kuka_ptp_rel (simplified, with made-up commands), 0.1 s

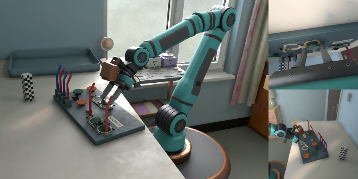R joints -23 -33 142 12 26 -17, 427 181 49, 62 37 -70, -51 86 0, 44. Camera 545 1182 539, -21 -89 -40, -98 21 4

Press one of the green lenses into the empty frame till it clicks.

PTP_REL {A1 -0.03, A2 0.14, A3 0.17, A4 0.10, A5 -0.31, A6 -0.10}
GRIP(38.0)
